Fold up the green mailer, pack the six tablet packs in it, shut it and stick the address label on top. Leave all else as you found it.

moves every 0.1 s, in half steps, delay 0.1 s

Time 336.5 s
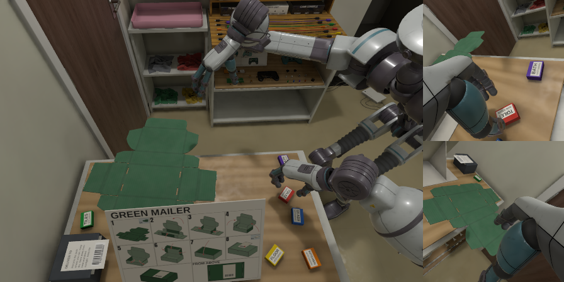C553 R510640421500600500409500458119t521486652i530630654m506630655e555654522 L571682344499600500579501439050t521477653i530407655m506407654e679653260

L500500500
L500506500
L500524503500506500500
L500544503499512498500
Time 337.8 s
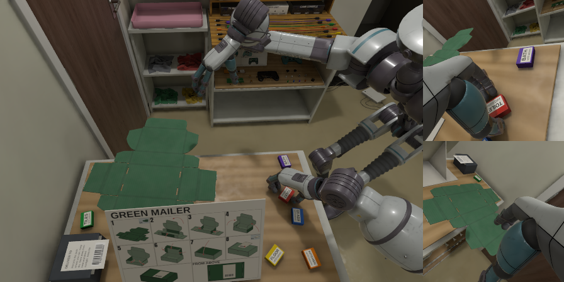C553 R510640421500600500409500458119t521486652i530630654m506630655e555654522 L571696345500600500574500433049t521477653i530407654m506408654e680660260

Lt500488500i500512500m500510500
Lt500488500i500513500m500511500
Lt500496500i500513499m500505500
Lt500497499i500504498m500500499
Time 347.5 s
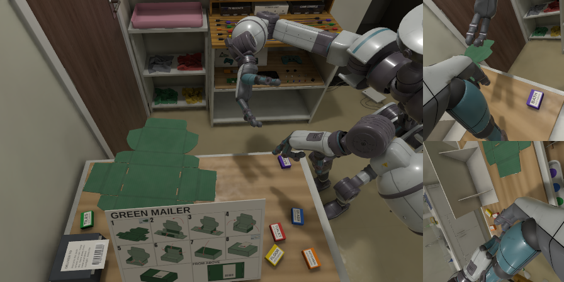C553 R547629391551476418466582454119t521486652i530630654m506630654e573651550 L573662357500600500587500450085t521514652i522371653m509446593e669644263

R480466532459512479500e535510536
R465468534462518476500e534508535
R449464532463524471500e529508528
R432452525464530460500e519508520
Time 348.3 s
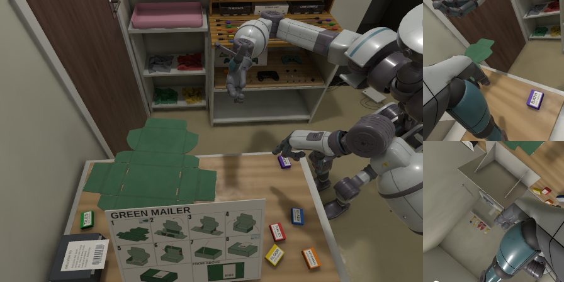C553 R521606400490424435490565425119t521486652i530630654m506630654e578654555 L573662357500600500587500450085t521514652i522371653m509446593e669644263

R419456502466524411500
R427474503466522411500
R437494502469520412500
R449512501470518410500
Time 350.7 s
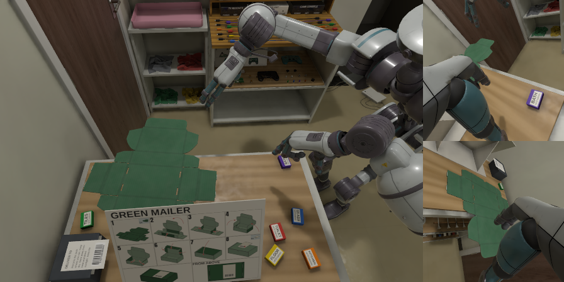C553 R512654427478596518432498427119t521486652i530630654m506630654e566639541 L573662357500600500587500450085t521514652i522371653m509446593e668644263

R496510498482524484500e504496505
R496508498483522486500e504496505
R496506498484520487500e503500503
R496506498485518489500
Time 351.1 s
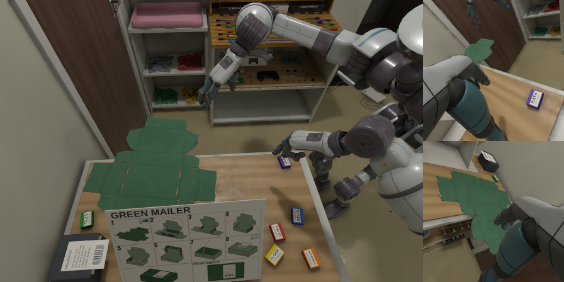C553 R512656426490599509421498439119t521486652i530630654m506630654e567639542 L573662357500600500587500450085t521514652i522371653m509446593e668644263

R497506500488516489500
R499504498490514490500e503498503
R499502498492512494500
R497502500493510495500
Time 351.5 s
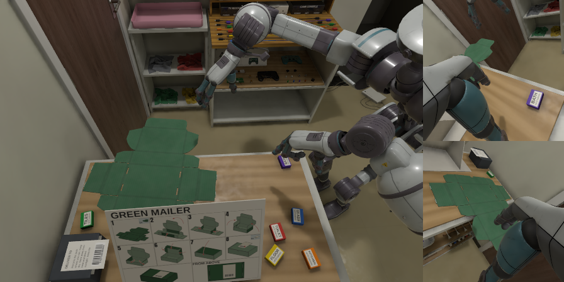C553 R512657425497600502415499447119t521486652i530630654m506630654e567639543 L573662357500600500587500450085t521514652i522371653m509446593e668644263

R497504500496506495500
R497502500497504497500
R500500500499502498500
hold
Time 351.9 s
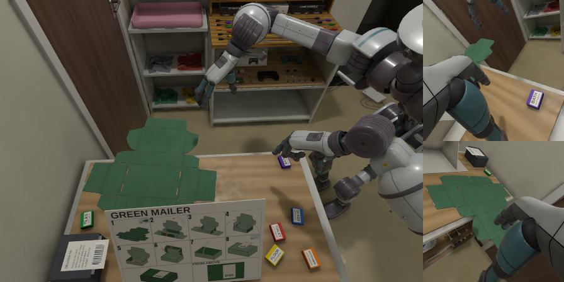C553 R511657425500600500413500450119t521486652i530630654m506630654e567639543 L573662357500600500587500450085t521514652i522371653m509446593e669644263

hold
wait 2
B500499501
B501497502
B501494504
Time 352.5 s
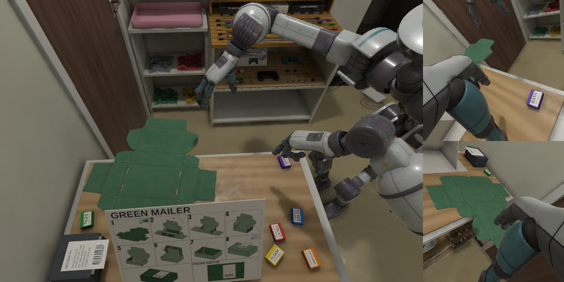C553 R511657425500600500414500450119t521486652i530630654m506630654e567639543 L573662357500600500587500450085t521514652i522371653m509446593e669644263

B502491507
B502488509
B503486511
B504483513
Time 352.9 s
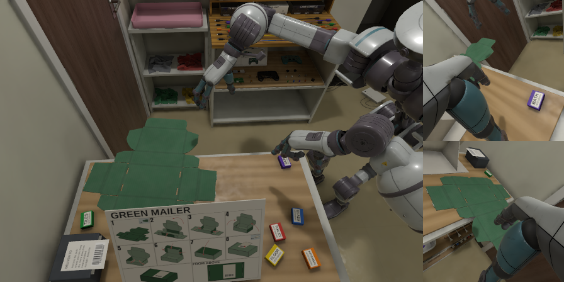C553 R509657424500600500415500448119t521486652i530630654m506630654e562639543 L572662358500600500588500452085t521514652i522371653m509446593e670644266

B505481515
B505478517
B505476518
B506473520
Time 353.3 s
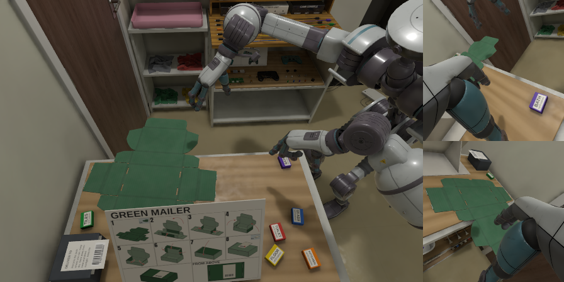C553 R504657422500600500417500444119t521486652i530630654m506630654e552639543 L571662358500600500590500456085t521514652i522371653m509446593e672644271

R500500500 B506471522
B507469524
B507468526
B508466527
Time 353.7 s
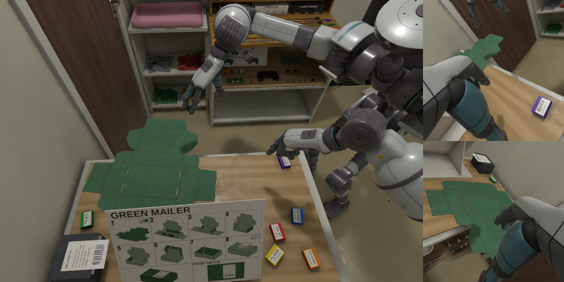C553 R498657418500600500421500439119t521486652i530630654m506630654e537639542 L568662359500600500593500462085t521514652i522371653m509446593e676644278

B508464528
B509462529
B509461530
B510460531
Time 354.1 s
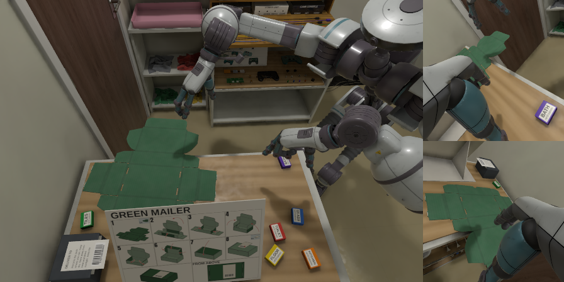C553 R490657413500600500426500433119t521486652i530630654m506630654e520639540 L565662360500600500595500470085t521514652i522371653m509446593e679644288

B510459531
B510458532
B510457533
B510457534
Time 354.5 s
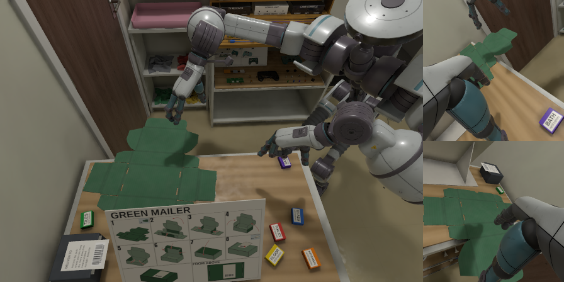C553 R482657407500600500432500426119t521486652i530630654m506630654e500639535 L562662361500600500598500478085t521514652i522371653m509446593e681644299

B510457534
B510457533
B510456533
B510456533
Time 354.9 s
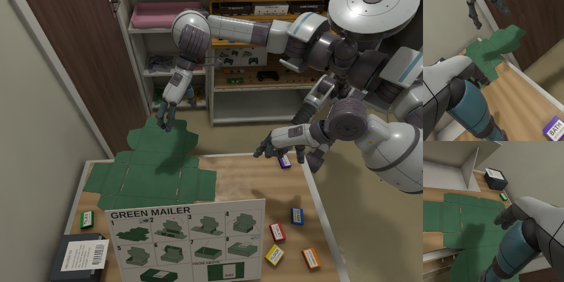C553 R475657399500600500440500420119t521486652i530630654m506630654e481639529 L558662361500600500599500487085t521514652i522371653m509446593e683644311

B510457533
B510458533
B510459532
B510460531
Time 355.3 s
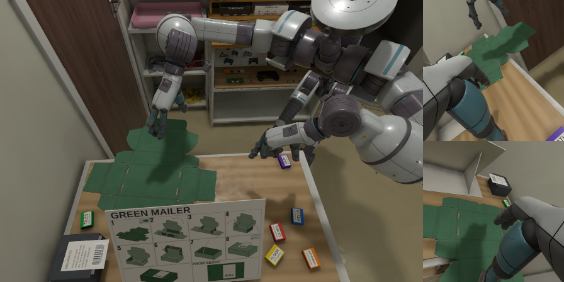C553 R468657391500600500447500415119t521486652i530630654m506630654e462639521 L555662361500600500600500497085t521514652i522371653m509446593e683644322

B509461530
B509462529
B508463529
B508465527
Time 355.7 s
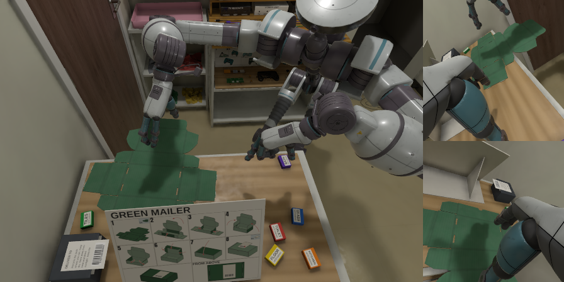C553 R463657384500600500454500411119t521486652i530630654m506630654e446639513 L551662361500600500600500505085t521514652i522371653m509446593e683644332

B507466526
B507468524
B507470523
B506473521
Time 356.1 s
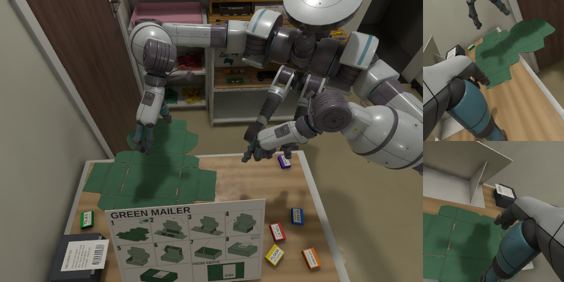C553 R458657377500600500461500408119t521486652i530630654m506630654e433639505 L549662360500600500599500512085t521514652i522371653m509446593e682644341

B506475519
B505478517
B504480515
B503483514
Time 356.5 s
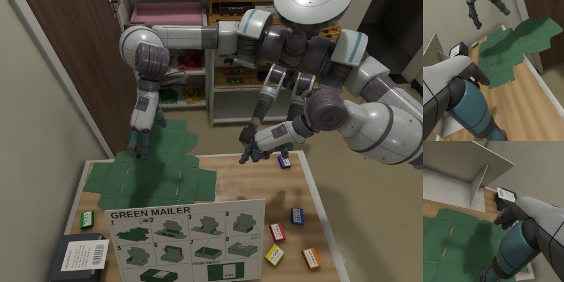C553 R456657372500600500465500406119t521486652i530630654m506630654e424639499 L547662360500600500599500517085t521514652i522371653m509446593e681644347

B503485512
B503488510
B502490507
B502493505
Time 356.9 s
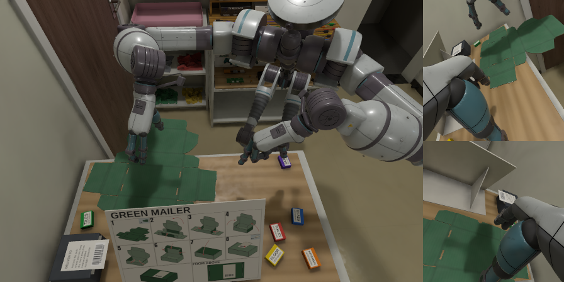C553 R455657369500600500468500405119t521486652i530630654m506630654e419639495 L546662359500600500598500519085t521514652i522371653m509446593e680644351

hold
hold
hold
hold
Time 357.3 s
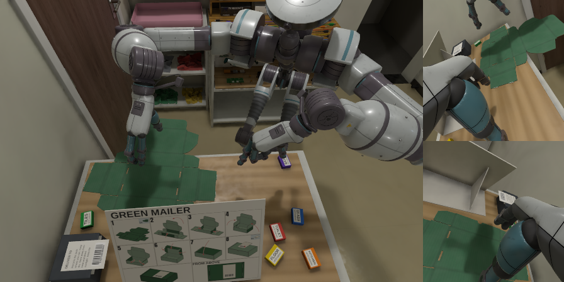C553 R454657369500600500468500405119t521486652i530630654m506630654e418639494 L546662359500600500598500520085t521514652i522371653m509446593e680644351

hold
hold
R486506517504500499500 L478508518500500503500t501498501i500503501
R471512534507500496500 L457516536498500507500t501494502i500506502
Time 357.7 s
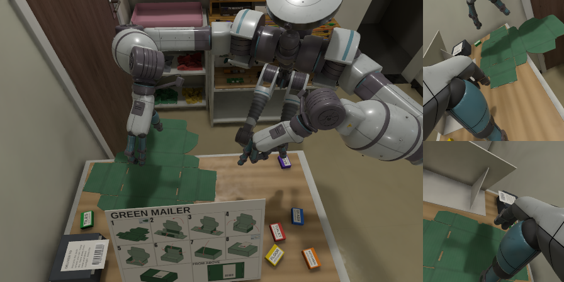C553 R454657370500600501468501405119t521486652i530630654m506630654e418639495 L545662360499600500598501520085t521513652i522371653m509446593e679645351

R457518546509500495500 L441522548496500508500t500491501i500509501
R457518546509500495500 L441522548496500508500t500489501i500510501
R460518546510500497500 L443522547498500510500t500489500i500510500e455512486
R463516543510498497500 L446522547498502510500i499509500e457512486
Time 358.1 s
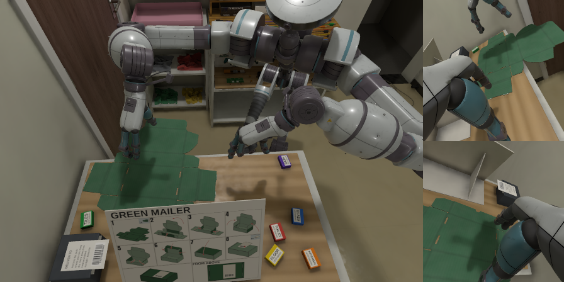C553 R446661379503600507468508405119t521486652i530630654m506630654e418641504 L533667369494600498598507520066t521501655i522384655m509446593e669648348

R462516545509498498500 L447520546498502510500t500497498i500510500
R460516546509500498500 L444522546498502510500t500499498i500510497
R460518546510500497500 L443522547498500510500t500495499i501511491
R460518543510500497500 L443522547498500510500t500492500i502510486
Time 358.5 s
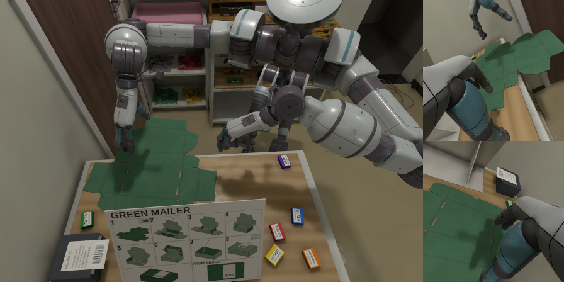C553 R438664389504599513469514406119t521486652i530630654m506630654e418641512 L522671379487599497597513519053t522495653i522399651m509446593e659651345

R460518543510500497500 L444520546498500510500t500492498i503509484e441518491
R460516543510500497500 L444522546498500510500t500490492i501503492e440518493
R462516545510498497500 L446522547498500510500t502489484i501503495
R462518545510498497500e504496533 L444522546495500509500t502489482
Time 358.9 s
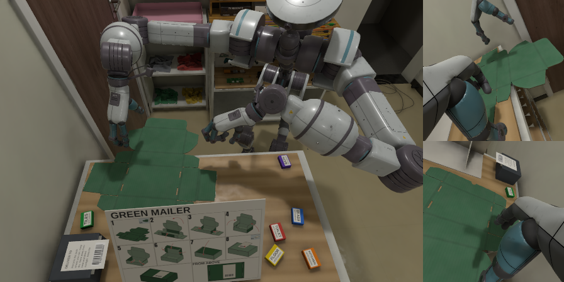C553 R430668398507598520470521407119t521486652i530630654m506630654e419642519 L510675388481598495596519519035t523482645i524407637m509446593e646655343

R462518545510500497500e505494535 L444522546495502509500t501496491
R460516546510500497500 L443522547498502510500t500497495
R462518545510500497500 L444522546498500510500t499499502i500503499m500500499
R462520542509500498500 L444524546498500510500t500500499i499500500m499500500
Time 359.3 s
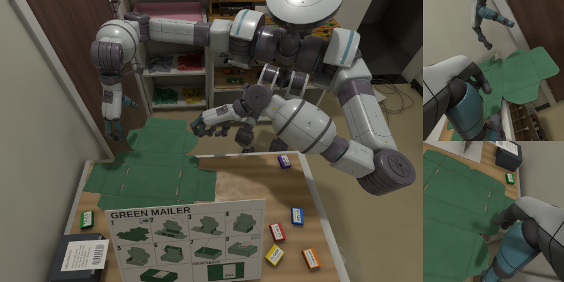C553 R423671407509596527471528408119t521486652i530630654m506630654e420641526 L499679397475597493595525517028t524476635i525409635m509446593e632661344

R470532533509500498500 L448528543498500510500t500501500i500501500e442536509
R479544522510500497500 L455540537498500510500t501499498i500499501m500500501e451538512
R487552513510498497500 L473556524498500510500i500499500e482550512
R490554510510498497500 L489566512498500510500
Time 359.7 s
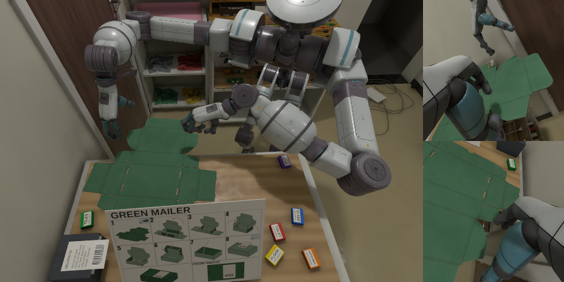C553 R418679413511594533472535410119t521486652i530630654m506630654e420642529 L489687404470595492593531517027t524475634i525409635m508446593e623668346

R494534505 L500548503498502507500
R498514501
hold
hold
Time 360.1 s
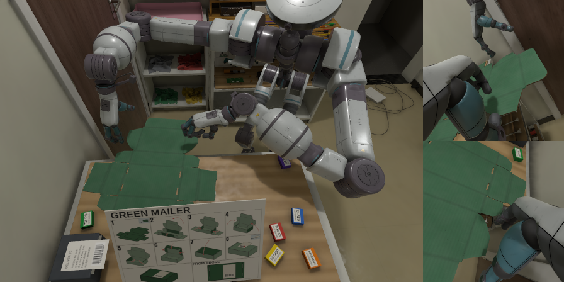C553 R417683413511593536473537411119t521486652i530630654m506630654e420643529 L489693405467594491593534516027t524475634i525409635m508446593e625674347

hold
R499530493500498500500 L498518504500496500500
R500554487500496500500 L494536508500494500500
R504556486 L489540509
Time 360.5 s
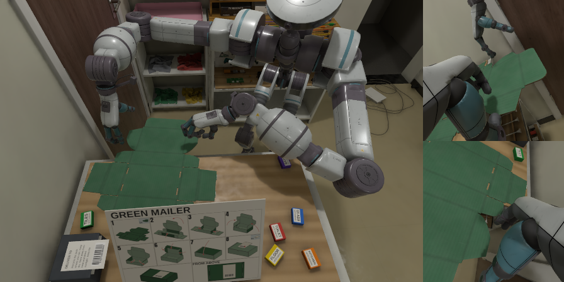C553 R417688412511593536474538411119t521486652i530630654m506630654e420644528 L489696406467594490592534518027t524475634i525409635m508446593e624677348

R510532490 L487526503
R518512490 L486512501
R524504491 L486504501e487496500
R528500493 L500500503503502500500
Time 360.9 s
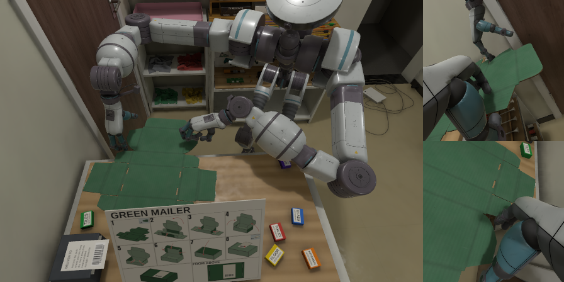C553 R420693410511593536475537411119t521486652i530630654m506630654e420645527 L486700406467594490592534518027t524475634i525409635m508446593e621680349

R533502499 L520500502506506501500
R547500503 L544500503508510504500
R559498506 L559498503512514505500
R568498507 L568500507514516504500e594500498
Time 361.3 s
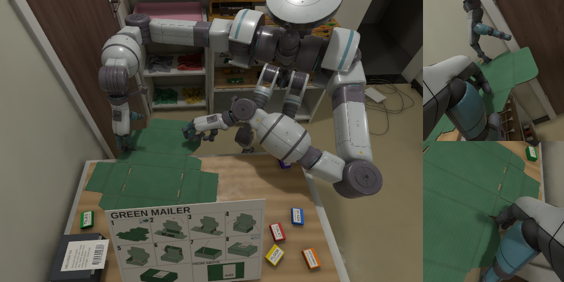C553 R429693410511593536474537411119t521486652i530630653m506630655e420645527 L493700407465594497593535514027t524475634i525409635m508446593e631680348

R568498507 L568500507515516503500e595492499
R568500507 L566500505515516503500e595488502
R568500507500502500500 L566498505515516503500e598484505
R569500508 L568500504515516503500e597480508
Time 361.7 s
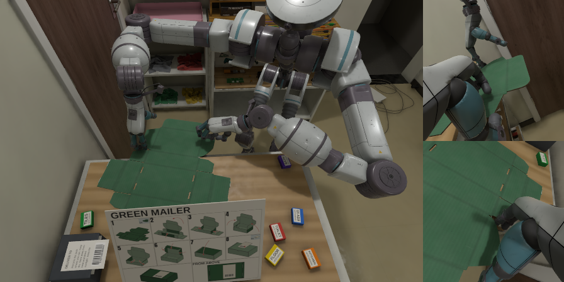C553 R442693412510593535474537411119t521486652i530630653m506630655e420645527 L506700409463593510593536508027t524475634i525409635m508446593e650679349

R569498508502502499500 L569500505515518503500
R570500507 L569500505517518502500
R569500505502502499500e496496485 L568500504517518502500
R570500507i501500500 L569500502516518500500
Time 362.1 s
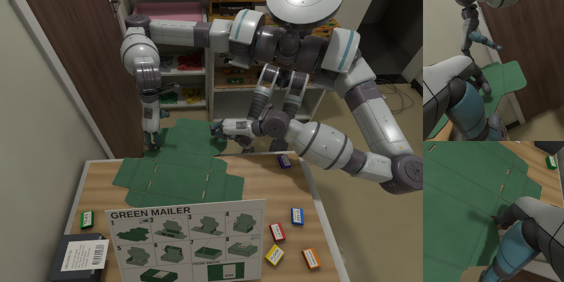C553 R456693413511593536473537411119t521486652i530630654m506630655e420645525 L520699410463590523593537500027t524475634i525409635m508446593e669673351

R569498508500502500500 L569502502516520500500e585448518
R572500508500502497500 L571498504516520500500
R570500507500504497500 L569500502516520500500
R572502508502504499500 L571500501516520500500
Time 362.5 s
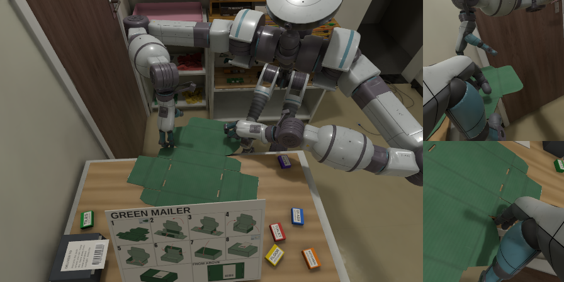C553 R470693415512593535471537412119t521486652i530629654m506630655e419645521 L534699412467587536592538492027t524475634i525409635m508446593e686665356

R570500507500504500500i500501500 L570500500516520500500
R559500506 L558500501514516499500
R544498506i500501500 L543500501512512498500
R521500503 L523500502506508498500
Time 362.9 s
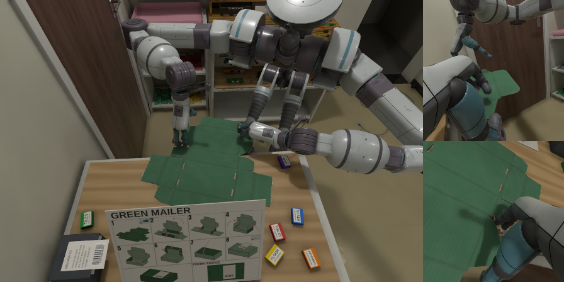C553 R482693416512593535469537412119t521486652i530629654m506630655e418645515 L546699412471584546591539486027t524475634i525409635m508446593e697666362

R508500501
hold
Ri501501500
hold
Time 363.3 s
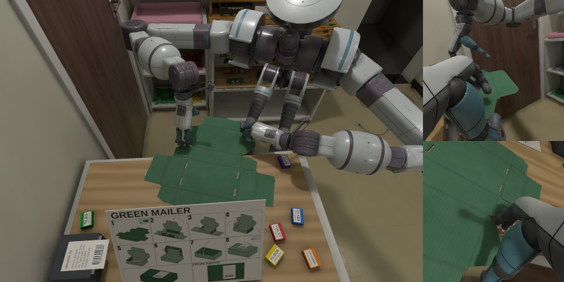C553 R483693416513593535469537413119t521486652i530630653m506630655e418646514 L547699412472584547591539484027t524475634i525409635m508446593e697666363

R491486505t500503501i500498501m500497500 L504488499
R476460512t500506501i499500500m500493500 L509464498e508478501
R471438503500502500500t500509501m500490500 L496452501497498497500e493466488
R482430478t500510501i500501500m500489500 L466460510492498491500e451458463
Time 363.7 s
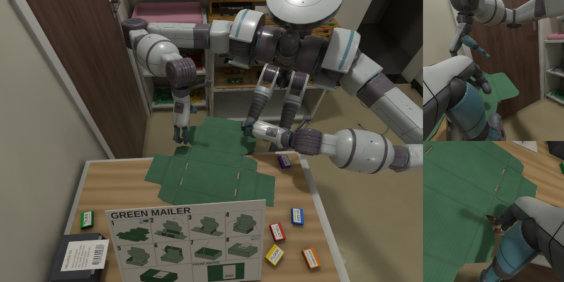C553 R480686417513593535469537413113t522493653i529629654m506623654e418644517 L548694412472584547591538485027t524475634i525409635m508446593e698662362

R495448447t500510500m500489500 L440482516489496483500e409454443
R505476421503496500500t500511500m500490500 L425498515486494480500e385450436
R510496411504496499500t500510500m500490500 L422504518483492480500e376452441
R515500408504494499500t500510500m500489500 L421504521482494478500e367452446
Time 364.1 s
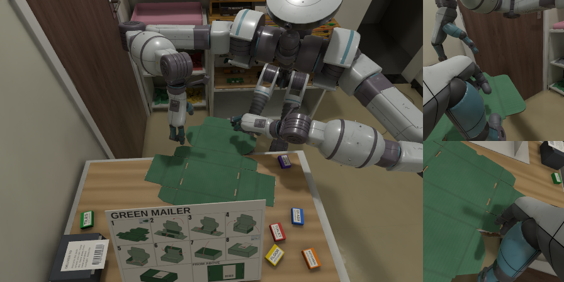C553 R480679404513592537470539413093t522506653i530629654m506610654e418643501 L535692415482590539596525485027t524475634i525409635m508446593e677654351

R514500410t500510500m500489500 L427508521482494478500e366456457
R513502409503494500500t500510500m500489500 L434520521482492478500e372462468
R513502409t500509500m500495500 L452522514484494484500
R515502408502494499500t500508500m500495500e520500408 L477512506
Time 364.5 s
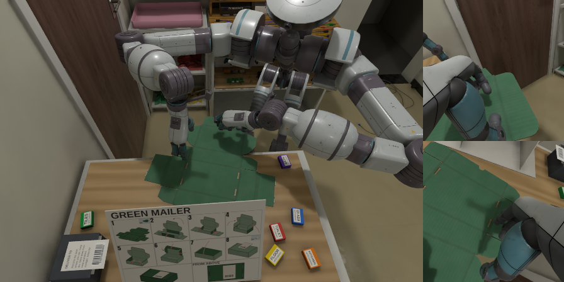C553 R483679386512591540473542413075t522518654i530629654m506597655e420643481 L522696419495596528599509487027t524475634i525409635m508446593e652646344

R516502409502496499500t500499500i500494502m500499500e523494414
R516500409503496500500t500507499i500487503m500495499
R515500408503496500500t500498500i500496501m500498500 L503506500
R512502407502494499500t500501500i500497499 L498520501
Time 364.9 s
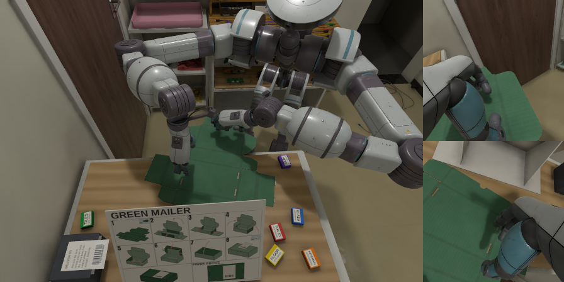C553 R486679368512590543476545414063t522523653i530620656m506593654e426643463 L522696419495596527599509487027t524475634i525409635m508446593e651646344

R512504407500494500500t499500500i500497498 L498524501
R513504409500496500500t500501500i500492499 L500520500
R510508411503496500500t500501500i500491500e537494428 L502514499
R504518414503496500500i500490500 L502514499
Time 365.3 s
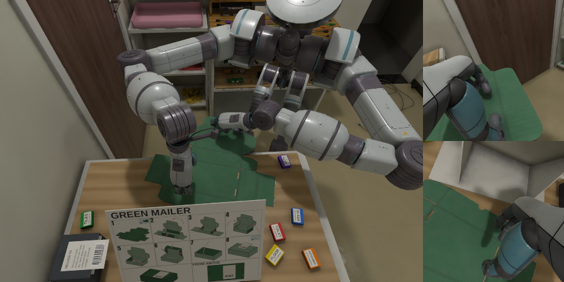C553 R488680347511588546480547414060t521522653i530612655m506593654e433643446 L522701419495596527599509487027t524475634i525409635m508446593e651649344

R494532417500496500500i500490500 L500514500
R486544421i500490500 L498514501
R486540439i500489500 L498512501
R492522468498500501500i500498500m500499500
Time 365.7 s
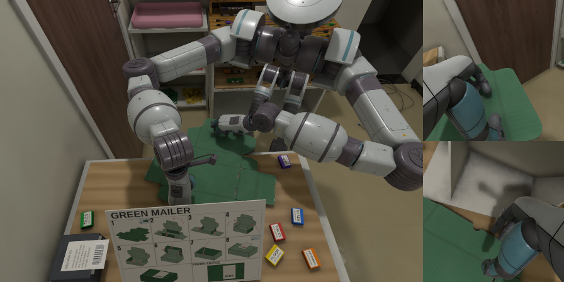C553 R486687334511588547482548414054t521522653i530600655m506593654e440645435 L522703419495596527599509487027t524475634i525409635m508446593e651651344

Rt501513498i500494499m500496499
Rt500500499i500498500m499500500
Rt500498500i500495500m500501500
R498502501
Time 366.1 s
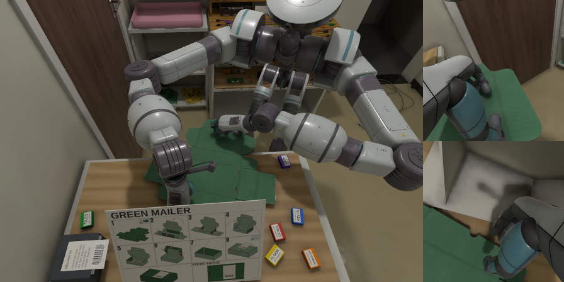C553 R486687333510588546482547414048t522525652i530595654m505592654e440645435 L522703419495596527599509487027t524475634i525409635m508446593e651651344

R500504500t500497501
R500510503 L500504500
R500516503 L500510500
R500522503 L500512500
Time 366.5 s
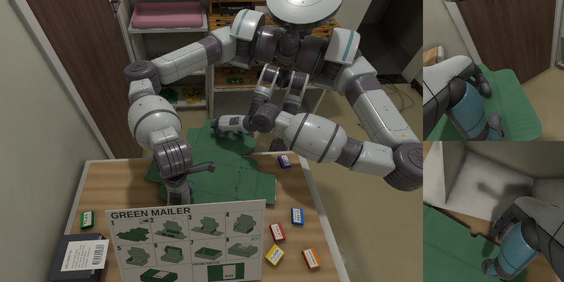C553 R486689334510588546482547414050t521522653i530594654m506593654e440646435 L522704419495596527599509487027t524475634i525409635m508446593e651652344

R500522503e497502505 L500512500e500500500
Re497498505
R501504502
hold
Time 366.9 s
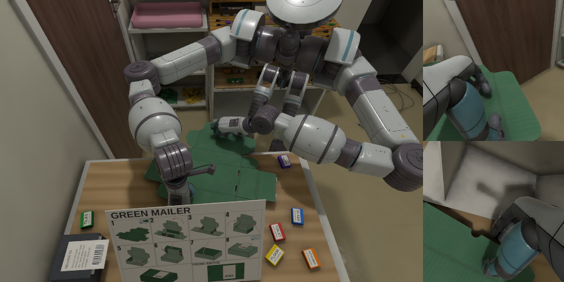C553 R486692334510588546481547414050t521522653i530594654m506593654e440647436 L522705419494596527599509487027t524475634i525409635m508446593e651652344

hold
hold
R502500509
R504500517
R505500522
